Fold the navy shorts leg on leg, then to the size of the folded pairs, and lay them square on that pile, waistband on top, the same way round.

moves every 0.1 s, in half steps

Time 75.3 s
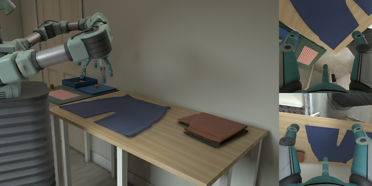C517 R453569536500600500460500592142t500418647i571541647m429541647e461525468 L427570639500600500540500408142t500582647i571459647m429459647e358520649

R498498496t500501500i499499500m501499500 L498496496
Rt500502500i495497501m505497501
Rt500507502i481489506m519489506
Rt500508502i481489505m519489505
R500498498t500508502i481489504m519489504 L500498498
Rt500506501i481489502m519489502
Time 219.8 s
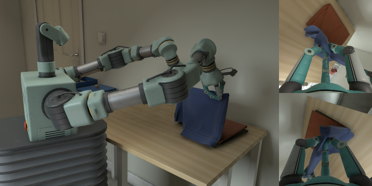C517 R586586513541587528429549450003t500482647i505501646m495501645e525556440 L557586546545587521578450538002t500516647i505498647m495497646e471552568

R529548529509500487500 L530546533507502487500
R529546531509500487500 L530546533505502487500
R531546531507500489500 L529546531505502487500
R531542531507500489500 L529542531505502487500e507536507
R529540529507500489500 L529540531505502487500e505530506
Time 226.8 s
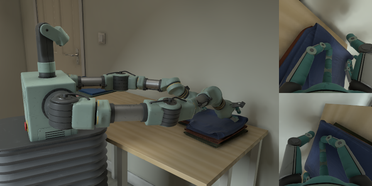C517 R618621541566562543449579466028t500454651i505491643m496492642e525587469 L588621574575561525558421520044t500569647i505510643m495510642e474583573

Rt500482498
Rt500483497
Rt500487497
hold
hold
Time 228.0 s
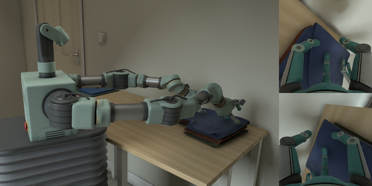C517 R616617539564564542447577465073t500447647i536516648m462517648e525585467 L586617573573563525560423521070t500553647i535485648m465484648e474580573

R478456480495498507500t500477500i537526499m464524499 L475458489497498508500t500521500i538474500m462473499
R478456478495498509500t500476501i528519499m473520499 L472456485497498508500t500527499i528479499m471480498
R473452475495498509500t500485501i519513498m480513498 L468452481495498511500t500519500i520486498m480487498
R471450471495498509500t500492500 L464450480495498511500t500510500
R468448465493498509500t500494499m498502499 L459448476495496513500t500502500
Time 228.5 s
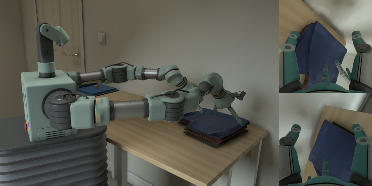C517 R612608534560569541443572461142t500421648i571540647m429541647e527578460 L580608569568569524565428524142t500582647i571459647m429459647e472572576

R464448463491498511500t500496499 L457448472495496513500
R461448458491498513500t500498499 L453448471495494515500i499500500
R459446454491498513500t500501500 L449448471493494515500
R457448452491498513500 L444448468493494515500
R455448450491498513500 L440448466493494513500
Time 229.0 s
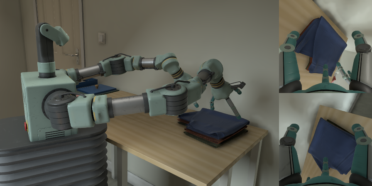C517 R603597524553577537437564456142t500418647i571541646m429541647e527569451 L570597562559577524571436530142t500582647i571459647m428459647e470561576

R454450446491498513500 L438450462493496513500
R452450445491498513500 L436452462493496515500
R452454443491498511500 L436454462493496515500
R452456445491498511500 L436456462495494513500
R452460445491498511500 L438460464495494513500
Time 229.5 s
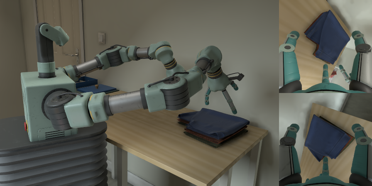C517 R593588511545583532432555451142t500418647i571541646m429541647e526560440 L556587554550583523575445535142t500582647i571459647m428459647e467550577

R454462448493498511500 L438464464495496511500
R457466450493498509500 L440468466495496511500
R459472454495498509500 L444470468495496509500
R461474458495498509500 L451474471497496508500
R468478463495498507500 L457478476497498508500
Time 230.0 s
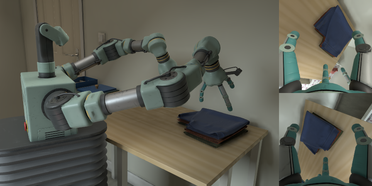C517 R584581500539587529430549448142t500418647i571541646m429541647e523555430 L544581546544587522578451539142t500582647i571459647m428459647e463542577

R477484476496498504500 L470486485
R489492489
hold
hold
hold
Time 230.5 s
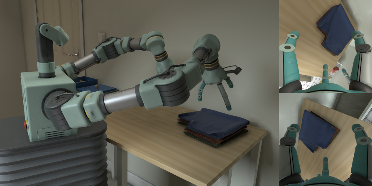C517 R583580498537588528429547447142t500418647i571541646m429541647e522553428 L541580545542588521579453540142t500582647i571459647m428459647e463540576

hold
L496496500
hold
R498496502
hold
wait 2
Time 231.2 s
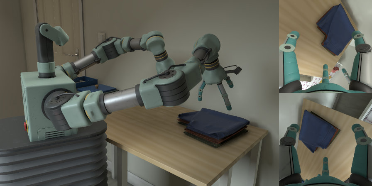C517 R583580498537588528429547447142t500418647i571541646m429541647e522553428 L541580545542588521579453540142t500582647i571459647m428459647e462540576

hold
hold
hold
hold
hold
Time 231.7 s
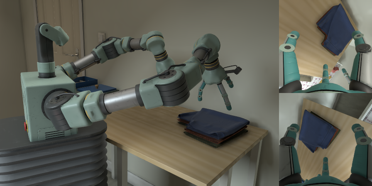C517 R583580498537588528429547447142t500418647i571541646m429541647e522553428 L541580545542588521579453540142t500582647i571459647m428459647e462540576

done
